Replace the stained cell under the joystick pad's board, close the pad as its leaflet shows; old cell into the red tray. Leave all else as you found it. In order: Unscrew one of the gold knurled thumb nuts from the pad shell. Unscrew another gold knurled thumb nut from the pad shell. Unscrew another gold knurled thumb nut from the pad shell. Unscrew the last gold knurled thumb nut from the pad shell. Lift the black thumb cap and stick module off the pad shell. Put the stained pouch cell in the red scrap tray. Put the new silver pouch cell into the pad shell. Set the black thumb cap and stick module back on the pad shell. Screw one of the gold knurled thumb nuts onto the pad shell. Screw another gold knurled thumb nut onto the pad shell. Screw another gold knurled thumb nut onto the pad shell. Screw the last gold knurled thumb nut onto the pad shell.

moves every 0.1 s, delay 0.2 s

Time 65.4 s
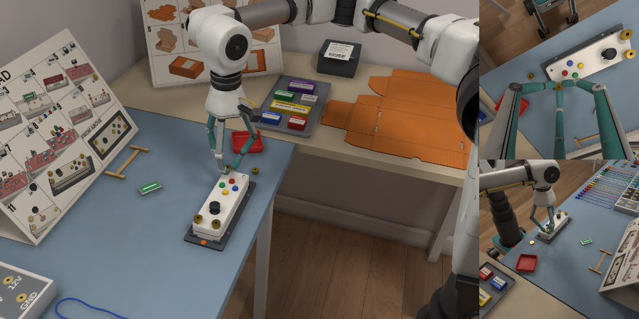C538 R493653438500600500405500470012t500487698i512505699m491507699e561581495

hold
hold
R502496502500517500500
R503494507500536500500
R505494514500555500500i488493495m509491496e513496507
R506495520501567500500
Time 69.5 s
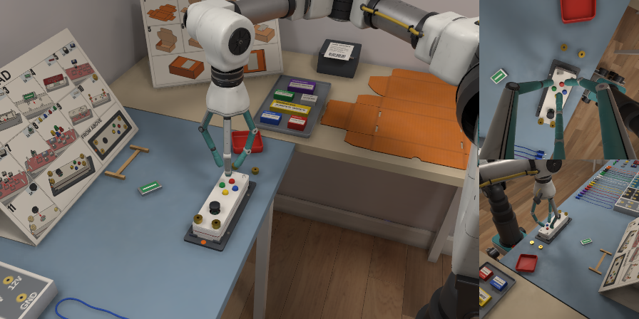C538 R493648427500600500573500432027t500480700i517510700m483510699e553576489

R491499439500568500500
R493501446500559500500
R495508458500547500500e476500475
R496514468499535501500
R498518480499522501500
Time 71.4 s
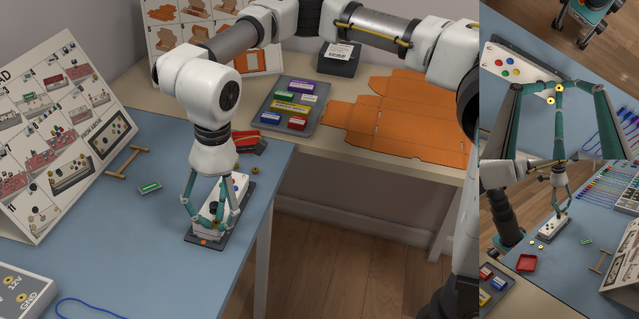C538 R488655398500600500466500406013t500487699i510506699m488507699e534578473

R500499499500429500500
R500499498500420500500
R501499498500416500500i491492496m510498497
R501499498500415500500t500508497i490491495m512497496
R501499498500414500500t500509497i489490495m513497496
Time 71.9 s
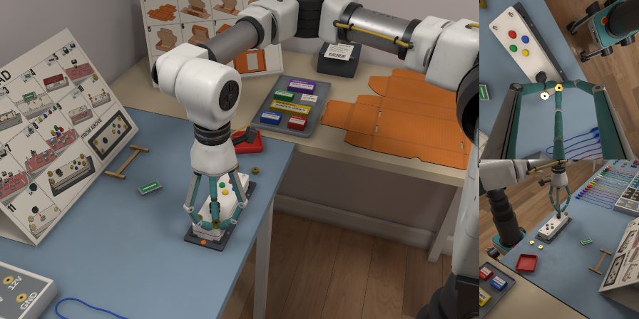C538 R488655398500600500534500406013t500487699i510507699m488505699e534579473

R501499499500414501500i488490494m514496495e501500501
R501499499500414501500t500510497
R501499499500415501500
R501499499500415500500m513497496
R501499499500415500500
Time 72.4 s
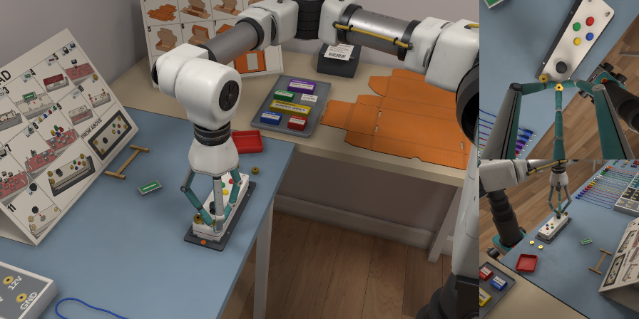C538 R488655398500600500600500501012t500487699i511506699m489505699e535579473

R500499499500414500500
R500499499500414500500
R500499499500414500500e501500501
R501499499500414500500
R501499499500414501500
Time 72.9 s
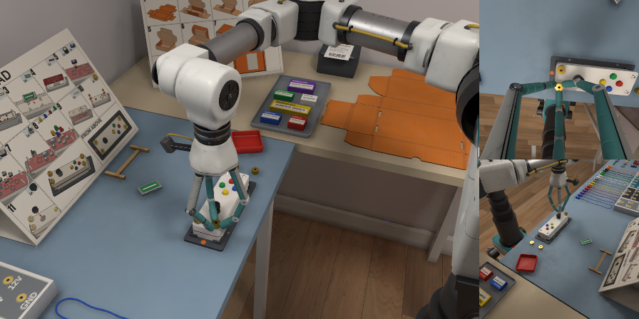C538 R488655398500600500553500585012t500487699i511506699m489506699e534580473

R501499499500414501500
R500499499500415500500
R500499499500415500500
R500499498500415500500
R500499499500414500500
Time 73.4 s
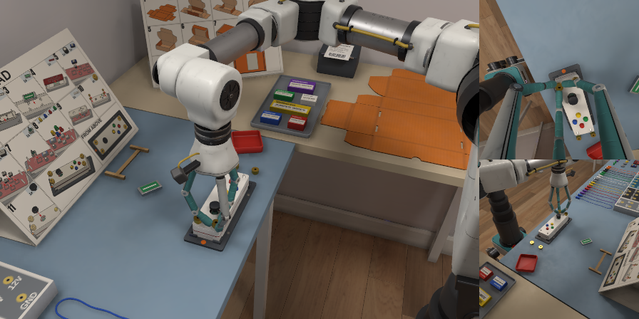C538 R488655398500600500446500584012t500488699i511506699m489506699e535580473

R501499499500414500500e500499500
R501499499500418500500t500507498i490492496m510497497
R501499498500439500500t500502499i497497499m503499499
R501498498500466500500t500499500i501500500m499500500
R500497498500507500500t500499500i501501500m499501500
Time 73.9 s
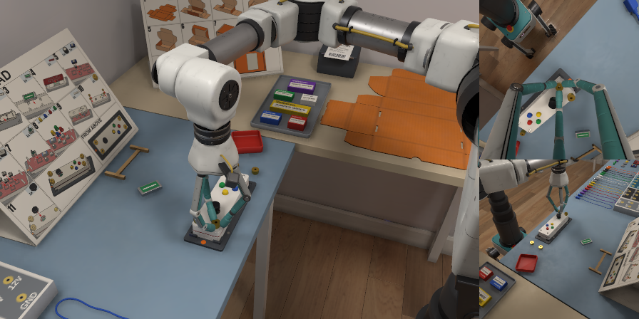C538 R488655398500600500402500482013t500487699i511506699m489507699e535580473

R500497499500542500500t500498500i502501500m499501500
R500496499500567500500t500498500i502501500m499501500
R500497499500579500500t500497500i503501500m498501500
R501498499500584500500i502501500
R501498499501585500500t500498500i502501500m498501500e501497501
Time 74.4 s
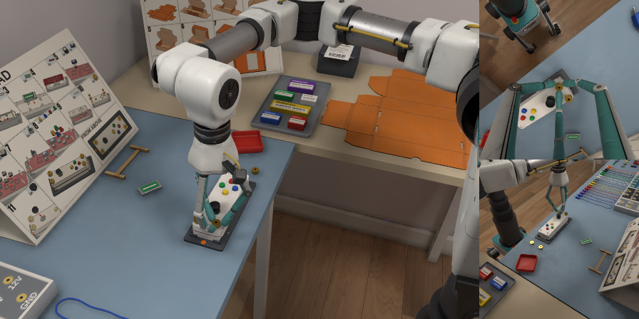C538 R488654398500600500401500515018t500485699i514508699m487508699e535580473

R501499499500585500500t500498500
R501498499500585500500i501501500m499501500
R500499498500585500500
R500499499500586500500
R500499498500586500500e500497500
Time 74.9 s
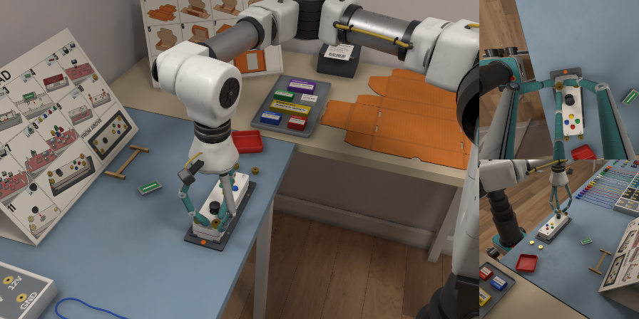C538 R488654398500600500469500595024t500481699i516509699m484509699e535580473

R501499499500586500500
R501498499500585500500
R501498499500585500500
R501499499500585500500
R501499499500586500500
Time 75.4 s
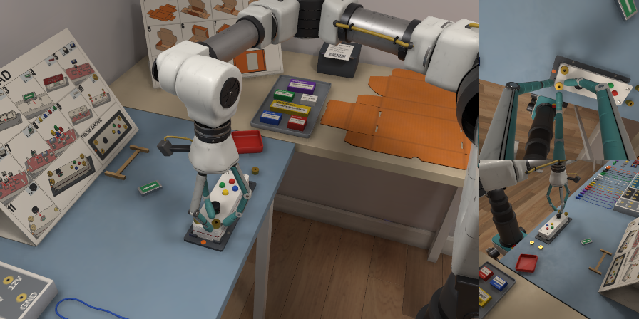C538 R488654398500600500572500569025t500481699i516509699m484509699e535579473

R500499498500586500500e500497500
R500499498500586499500
R500499498500585499500
R501499499500585499500
R501499499500585500500
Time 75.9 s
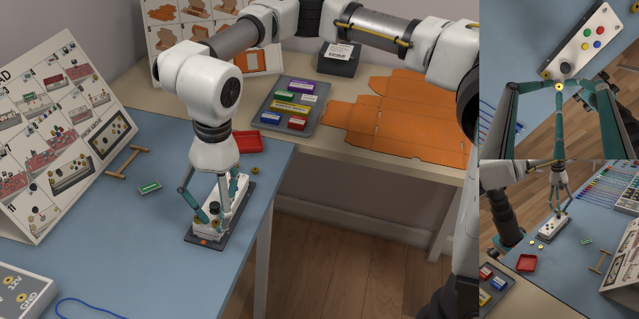C538 R488653398500600500594500465025t500481699i516509699m484509699e534578473

R501499499500585500500
R500500499500586500500e501496501
R500501499500582500500t500502500i498499500m502499500
R500501499500561500500t500504500i496497500m504498500
R501502499500537500500
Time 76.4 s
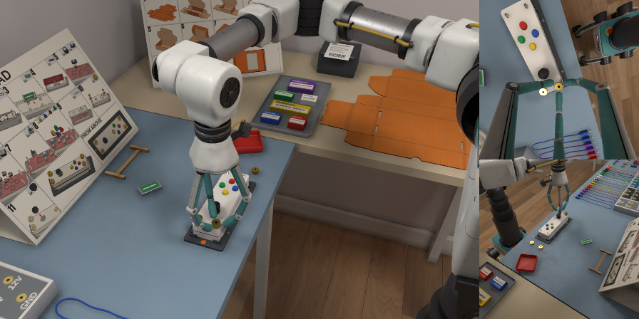C538 R488654398500600500510500400025t500481699i516509699m484509699e535577473

R501502499500518500500t500504500i496498500m504498500
R501501499500504500500t500504500i497499500m503498500
R500500499500478500500t500503499i495497498m504497498
R500500499500452500500t500506498i490494496m509494496
R500500499501431500500t500507497i488493495m512493495
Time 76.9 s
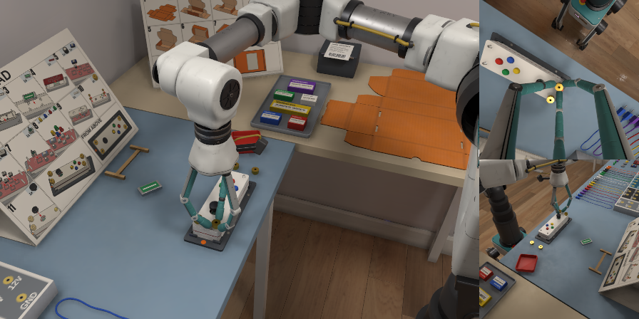C538 R488654398500600500468500405015t500486699i512507700m488507700e535577473

R500499499501421500500t500506498i492494497m509496497
R501499499501416500500m509496497
R501499498500415500500t500507497i492492496m511495496
R501499498500414500500t500508497i490491495m512494495e501501501
R501499499500414500500
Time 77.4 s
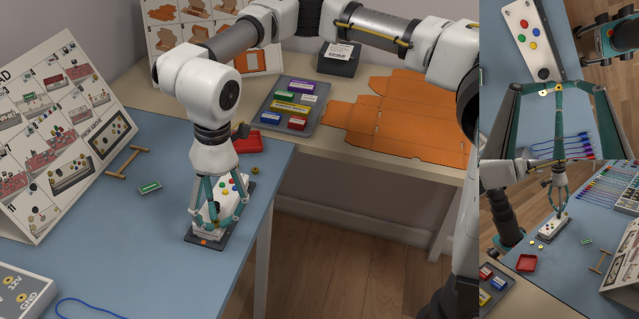C538 R488655398500600500554500416013t500487699i510507699m489506699e534578473

R501499499500414500500
R500499499500414500500t500509497m511495496
R500499499500415500500
R500499498500415500500
R501499498500415501500
